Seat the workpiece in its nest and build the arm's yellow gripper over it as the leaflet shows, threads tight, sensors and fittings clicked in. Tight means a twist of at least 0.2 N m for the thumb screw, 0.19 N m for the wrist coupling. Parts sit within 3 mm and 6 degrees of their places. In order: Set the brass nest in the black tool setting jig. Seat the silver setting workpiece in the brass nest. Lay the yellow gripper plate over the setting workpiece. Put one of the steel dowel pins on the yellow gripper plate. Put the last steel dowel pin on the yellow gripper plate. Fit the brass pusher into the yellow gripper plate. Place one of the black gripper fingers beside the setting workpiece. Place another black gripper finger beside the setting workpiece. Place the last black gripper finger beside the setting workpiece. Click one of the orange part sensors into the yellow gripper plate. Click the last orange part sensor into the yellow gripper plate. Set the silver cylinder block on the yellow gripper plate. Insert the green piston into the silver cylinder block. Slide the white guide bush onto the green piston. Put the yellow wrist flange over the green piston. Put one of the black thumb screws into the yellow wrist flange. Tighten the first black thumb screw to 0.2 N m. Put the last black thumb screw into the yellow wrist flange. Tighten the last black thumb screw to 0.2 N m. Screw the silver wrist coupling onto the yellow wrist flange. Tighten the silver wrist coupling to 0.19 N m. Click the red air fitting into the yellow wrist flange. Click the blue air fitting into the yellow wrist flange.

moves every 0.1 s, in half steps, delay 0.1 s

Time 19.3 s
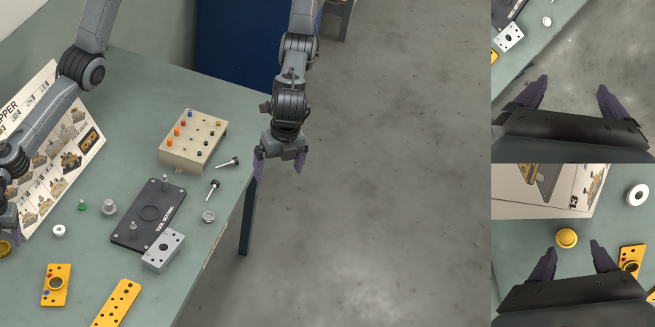C546 R375854507500600500600500501064e420766578 L544796530500600500594500533094e555767616

R491496506500552500500
R489500504500552500500
R491504506500546500500
R491508506500538500500
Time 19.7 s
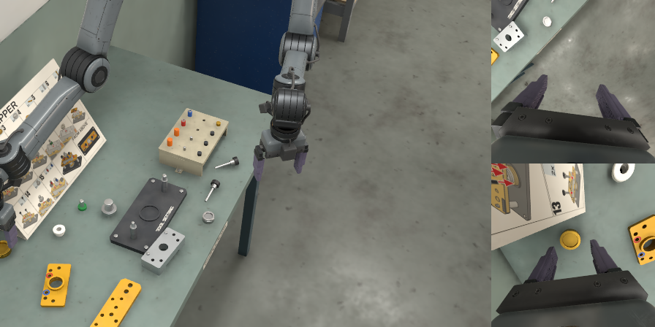C546 R373853508500600500593500463064e422765577 L544796530500600500594500533094e555767616

R495510504500526500500
R497510500500516500500
hold
R499502502502502501500
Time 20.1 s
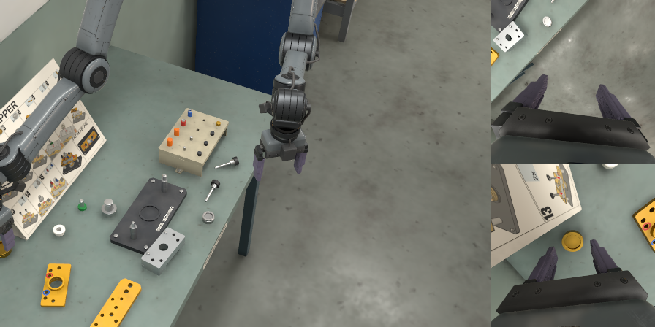C546 R372856509500600500587499450064e422764575 L544796530500600500594500533094e555767616

hold
R500500500
R500504500
R500518500
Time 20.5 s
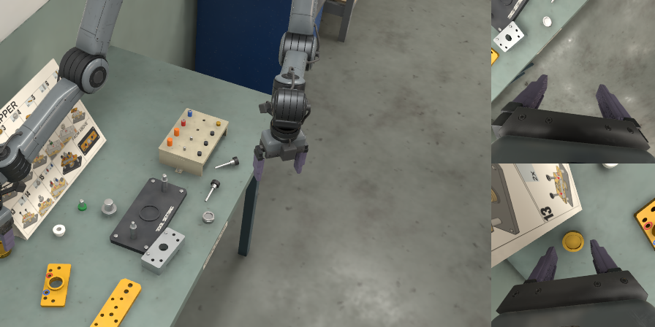C546 R372856509500600500587500450064e421764574 L544796530500600500594500533094e555767616

R500530500
R502530501
R500524500
R500520500
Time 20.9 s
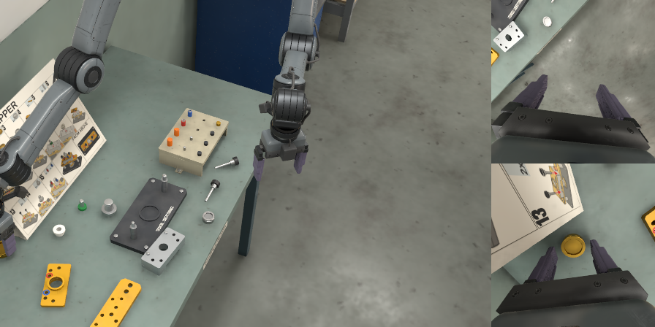C546 R372862509500600500587500450064e419761571 L544796530500600500594500533094e555767616

R501514498
R501512498
R500512500
hold
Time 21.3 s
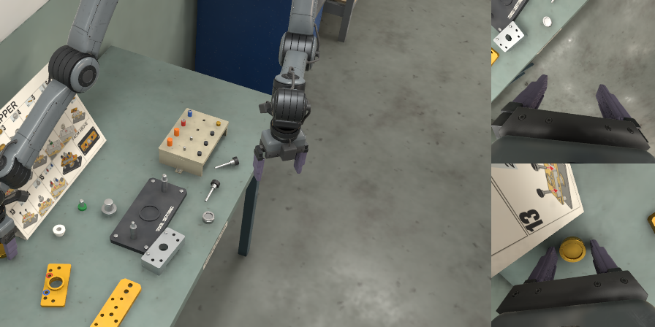C546 R372865509500600500587500450064e416759569 L544796530500600500594500533094e555767616

hold
hold
R502502501498500499460
R500500500500500500460
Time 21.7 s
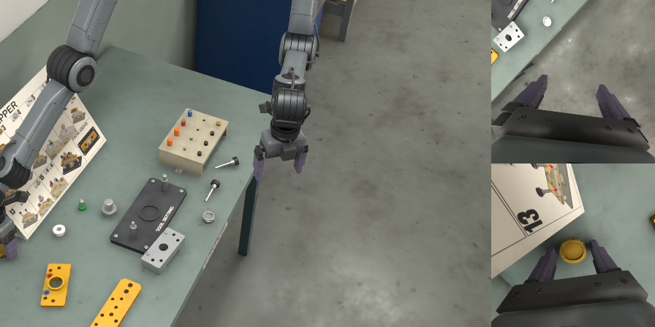C546 R372865509500600500587500450064e416759569 L544796530500600500594500533094e555767616

R500500500500500500460
hold
hold
R500500500500500500460
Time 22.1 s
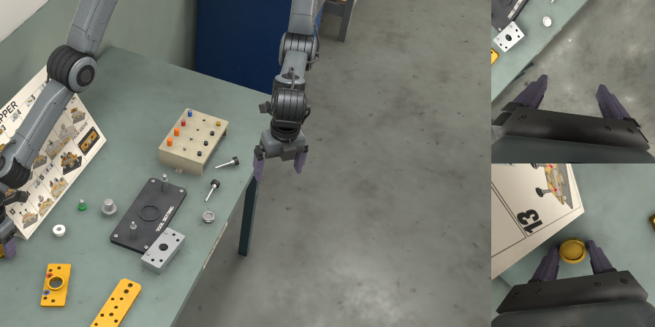C546 R372865509500600500587500450047e416759569 L544796530500600500594500533094e555767616

R500500500500500500490
R500500500500500500490
R500500500500500500490
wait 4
R500476500
R500448500
R503424502500496500500
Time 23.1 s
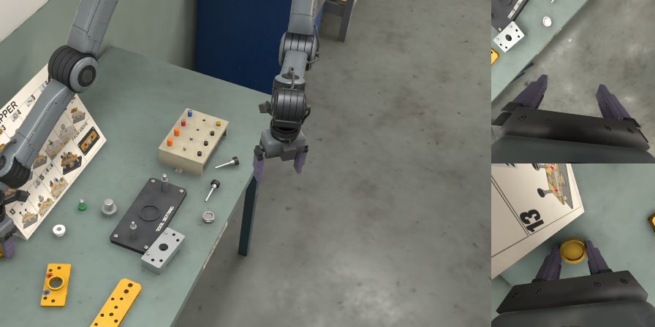C546 R372862509500600500587500450047e420763573 L544796530500600500594500533094e555767616

R508406503500490500500
R526406509500478500500
R545418517502468501500
R565444527503464500500
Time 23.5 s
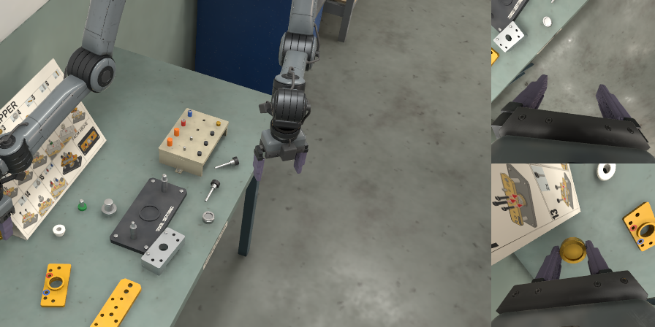C546 R376842510500600499592500461047e427770586 L544796530500600500594500533094e555767616

R577468531501462498500
R589486535501462498500
R598496540501462498500
R600504541500464500500
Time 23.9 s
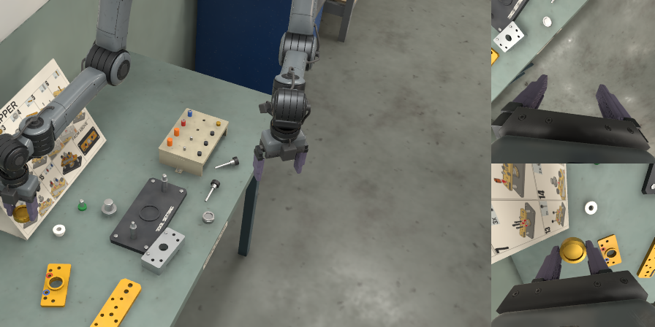C546 R394835518500600500599500489047e436775600 L544796530500600500594500533094e555767616

R600508541500466500500
R600512541501466498500
R600516541501466498500
R600520541500466500500
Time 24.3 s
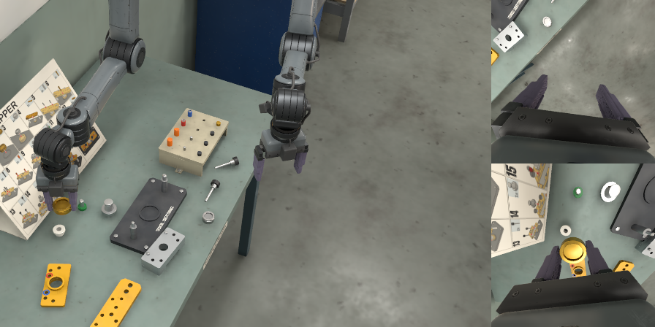C546 R416838527500600500599500516047e442776616 L544796530500600500594500533094e555767616

R598520540500466500500
R598522540500466497500
R598524537500466497500
R595526537500464500500
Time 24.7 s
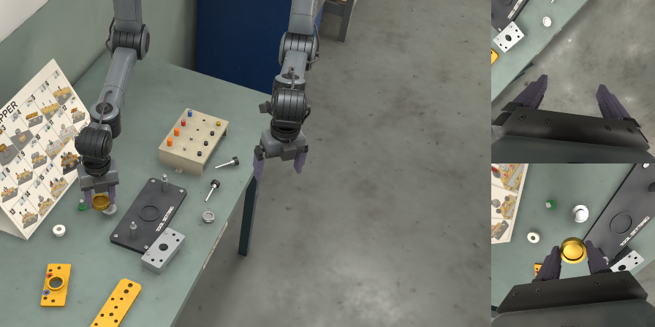C546 R438843536500600500591500541047e442775627 L544796530500600500594500533094e555767616

R589526535500462500500
R579530532501462498500
R568532526501464498500
R547536518500468500500e496500499
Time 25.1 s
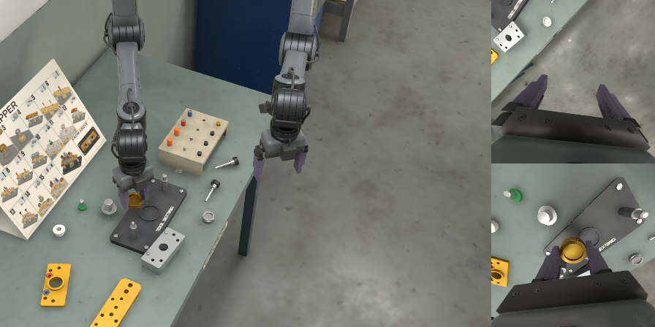C546 R458849544500600500575500566047e437774630 L544796530500600500594500533094e555767616

R529538512498474499500e501502496
R515538507498486499500e503502492
R502532501500496500500
R500518497
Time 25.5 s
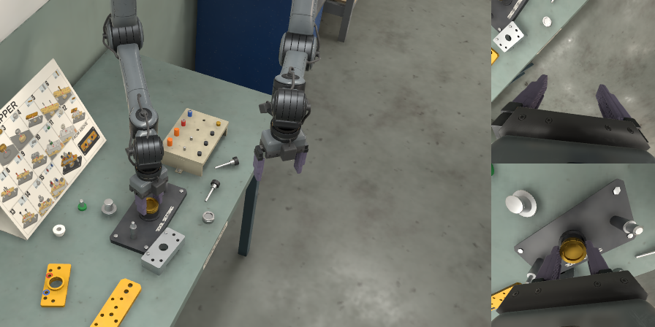C546 R463858547500600500564500577047e438774629 L544796530500600500594500533094e555767616

hold
hold
R499498502
hold
hold
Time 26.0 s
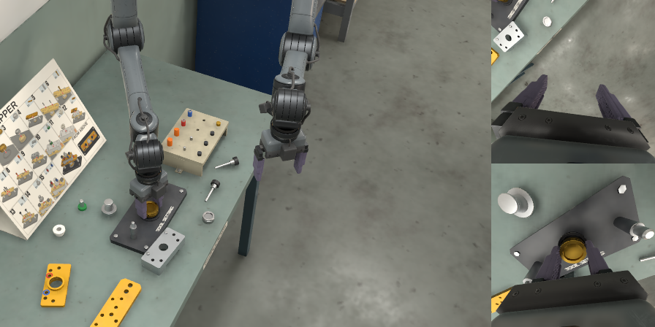C546 R463860546500600500564500577047e438774628 L544796530500600500594500533094e555767616

R500500500
R500502500
R498504499
R498508499
R500510500
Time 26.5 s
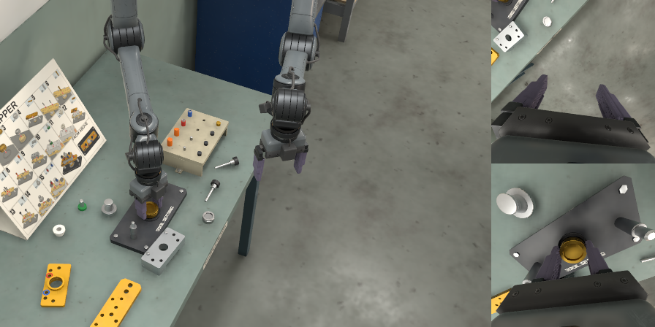C546 R463861546500600500564500577047e438774628 L544796530500600500594500533094e555767616

R500508500
R500506500
hold
hold
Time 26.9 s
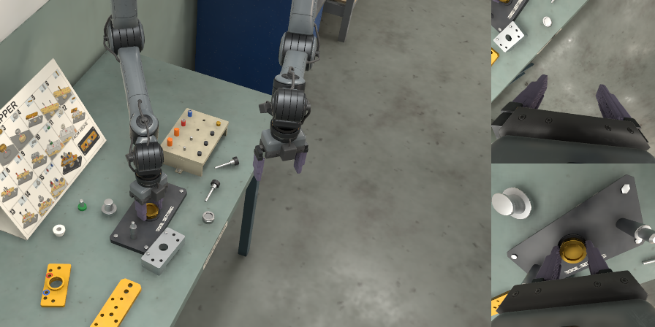C546 R463862547500600500564500577047e438774627 L544796530500600500594500533094e555767616

R500498500
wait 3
R500500500500500500515
R500500500500500500511
hold
hold
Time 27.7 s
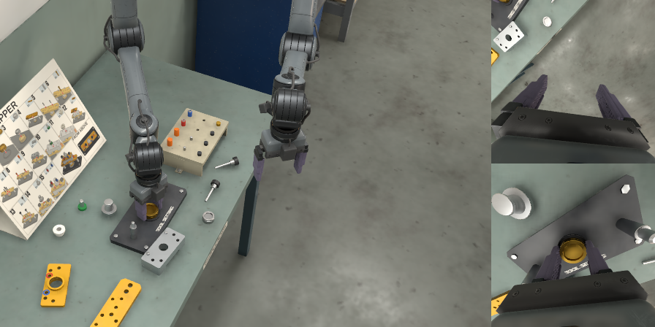C546 R463862547500600500564500577047e438774628 L544796530500600500594500533094e555767616

hold
hold
R500494500
R503478500
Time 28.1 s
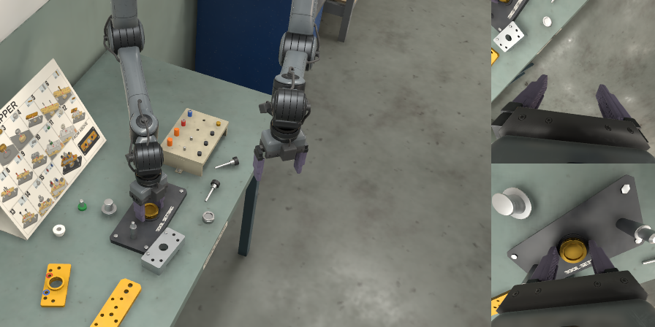C546 R463861547500600500564500577058e438774628 L544796530500600500594500533094e555767616

R517464501500496500500
R547458501500488500500
R576462500500480500492
R591472499500478500500
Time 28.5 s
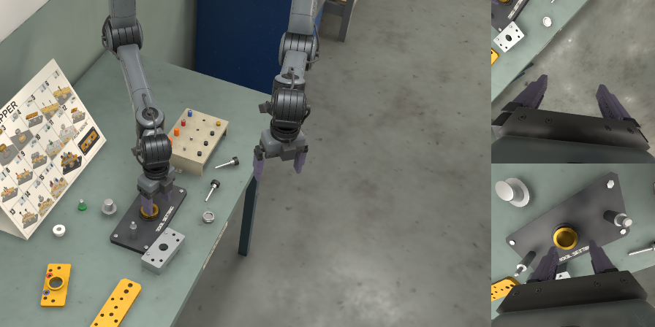C546 R473853547500600500557500582058e437775626 L544796530500600500594500533094e555767616

R597484501500478500500
R596494503500476500500
R592502502500478500500
R577508501501480498500
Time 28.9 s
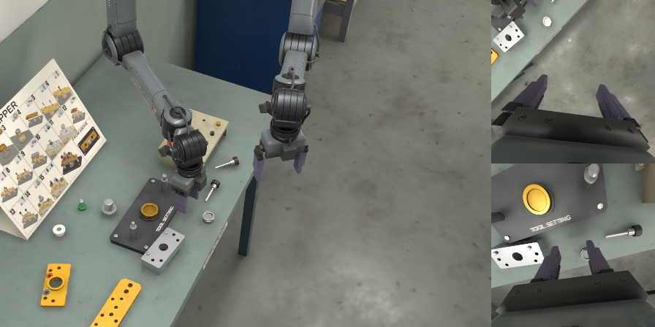C546 R494851547499600499542501591050e439776616 L544796530500600500594500533094e555767616

R561514499501484498500
R540518500500490500500
R522516501
R507508500501498498500
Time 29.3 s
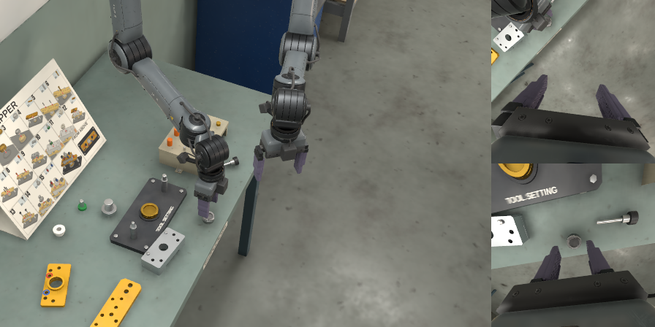C546 R504855547499600500534500594050e444776611 L544796530500600500594500533094e555767616

hold
R500500500
hold
hold
R500518500
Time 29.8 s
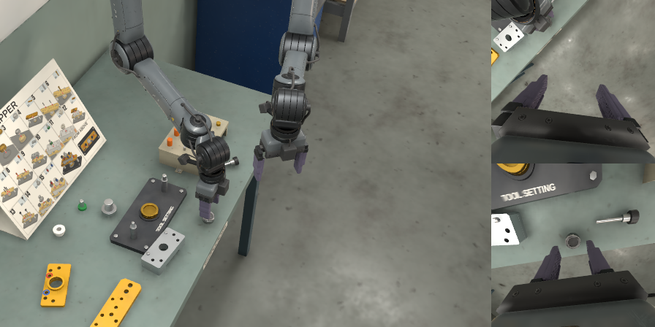C546 R504855547500600500534500594050e445776612 L544796530500600500594500533094e555767616

R498534499
R500532500
R501524498
R500518500
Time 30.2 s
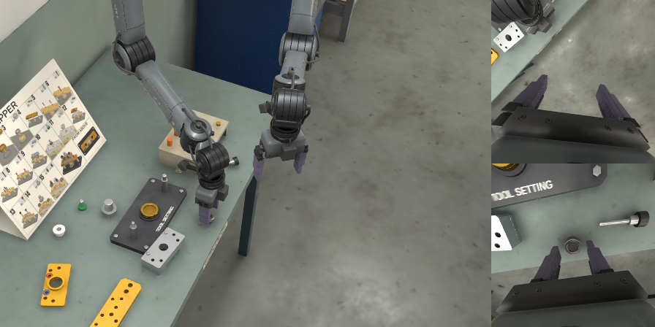C546 R504862547500600500534500594050e447776610 L544796530500600500594500533094e555767616

R498514499
R498514499
R500512500
hold
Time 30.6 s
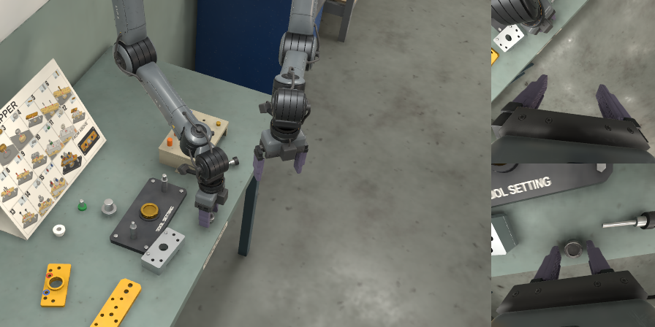C546 R504865547500600500534500594050e448776609 L544796530500600500594500533094e555767616

R500502500
R500500500500500500460
R500500500500500500460
R500500500500500500460
hold
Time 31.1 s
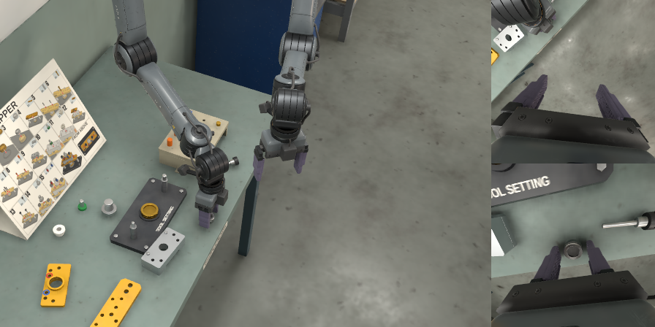C546 R504865547500600500534500594048e448776609 L544796530500600500594500533094e555767616

R500500500500500500460
R500500500500500500466
hold
hold
R500490500
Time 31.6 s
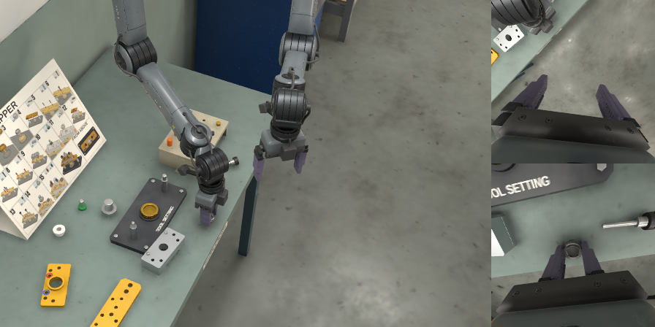C546 R504865547500600500534500594033e448776609 L544796530500600500594500533094e555767616

R500482500
R500480500
R500484500
R500490500
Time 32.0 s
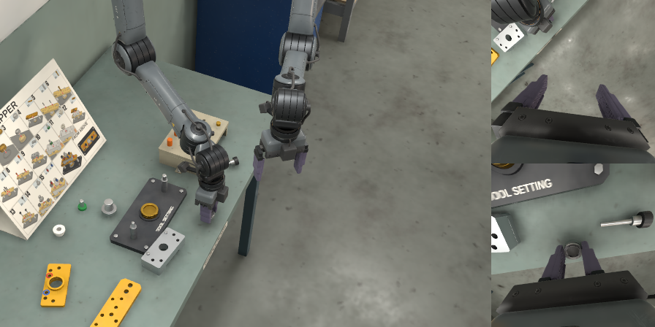C546 R504861547500600500534500594033e446776610 L544796530500600500594500533094e555767616

hold
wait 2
R501498498 L500504500
Re499508504 L500510500e500508500
R500498500e495518506 L500516500e500516500
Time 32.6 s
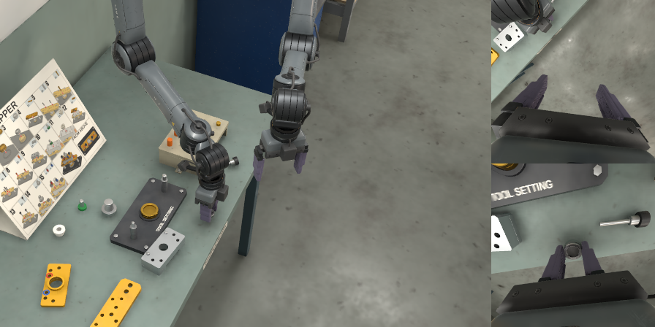C546 R504861547500600500534500594033e446776611 L544797530500600500594500533094e555767616

Re492524507 L500520500e501522498
Re492528504 L500524500e500526500
R500498500e492532504 L500530500e500530500
Re491536506 L500534500e500534500
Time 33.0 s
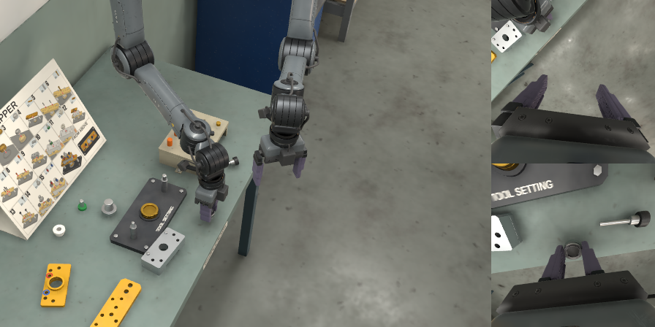C546 R504860547500600500534500594033e445782612 L544802530500600500594500533094e555773616

Re492538504 L500536500e500538500
Re492540504 L500538500e500540500
Re493540502 L500540500e500540500
Re494540501 L500540500e500540500
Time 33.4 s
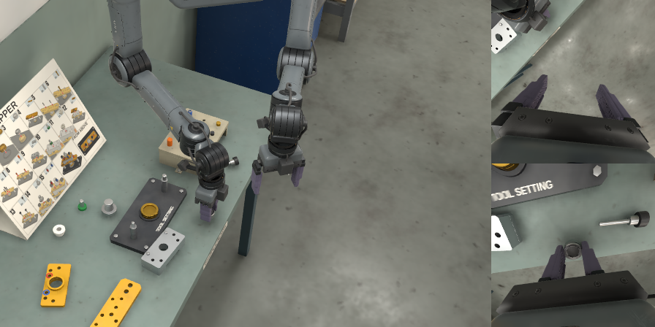C546 R504860547500600500534500594033e443789613 L544809530500600500594500533094e555780616

Re494540501 L500540500e500540500
Re496540499 L500538500e500540500
Re496538499 L500536500e500538500
Re495534496 L501532498e500532500
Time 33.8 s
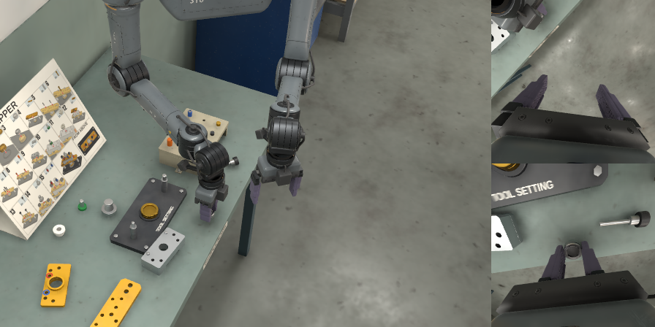C546 R504860547500600500534500594033e442800613 L544819530500600500594500533094e555791616

R500502500e495528496 L501526498e500528500
Re497522498 L498522499e500522500
Re498516499 L500518500e500516500
L500512500e500510500
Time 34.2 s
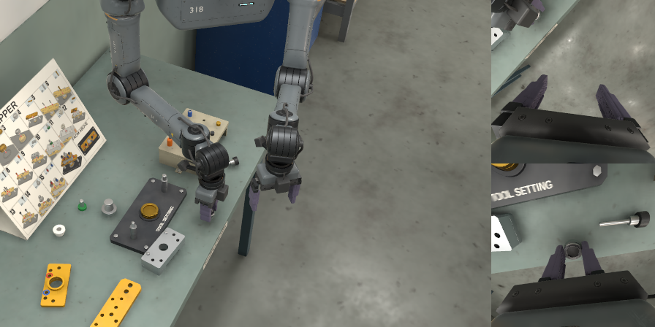C546 R504861547500600500534500594033e441805612 L544825530500600500594500533094e555796616

hold
hold
hold
hold
R490482500500496500500
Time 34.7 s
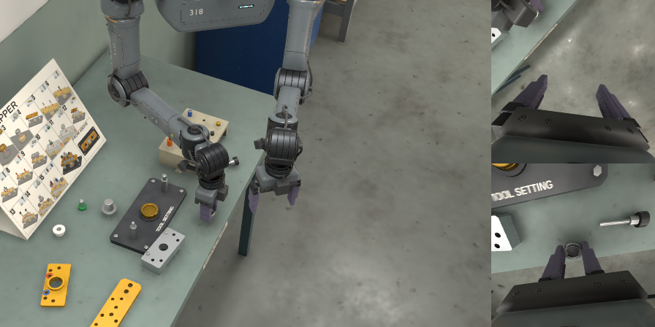C546 R504861547500600500534500594033e441806612 L544826529500600500594500533094e555797616

R476464499500492500500
R448460498500482500500
R424464500500472500500
R409472501499466502500
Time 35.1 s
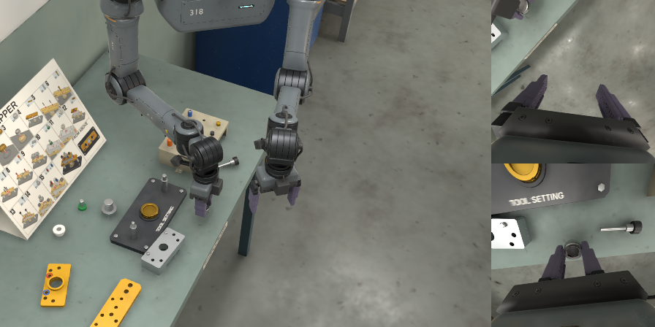C546 R495853547501600500524500597033e437805618 L544826529500600500594500533094e555797616

R404482500499466502500
R404492497500466500500
R408500498500468500500
R423510499499472502500
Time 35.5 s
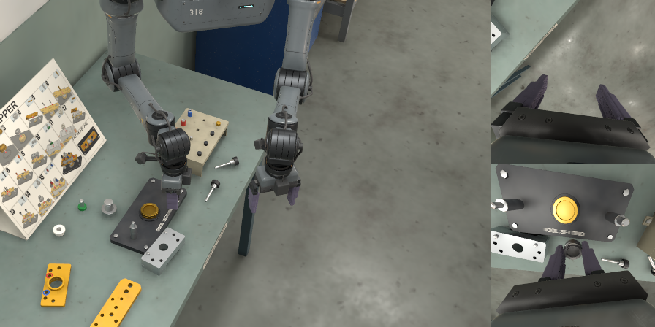C546 R474850546501600500497500600033e436804630 L544826530500600500594500533094e555797616

R440518500499476502500
R466524499499486502500
R488526499
R498516499
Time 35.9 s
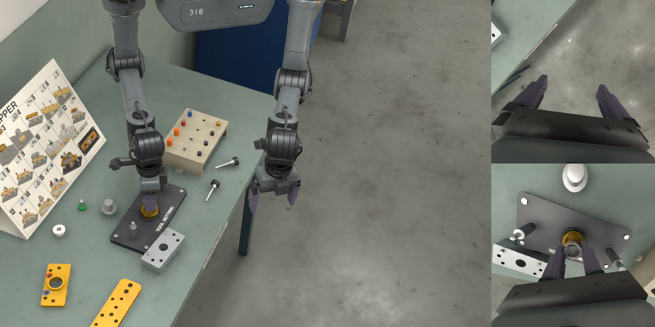C546 R463854546500600499483501599033e437803633 L544826530500600500594500533094e555797616

hold
hold
hold
R500502500503500500500
R502504501
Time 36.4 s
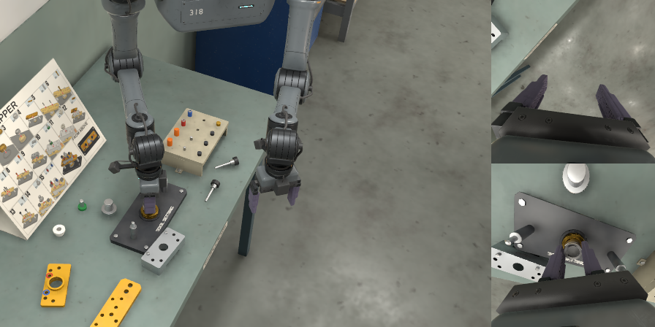C546 R463856546500600500483500599033e437803633 L544826530500600500594500533094e555797616

R502506501
R499508502
R500508500
R500508500
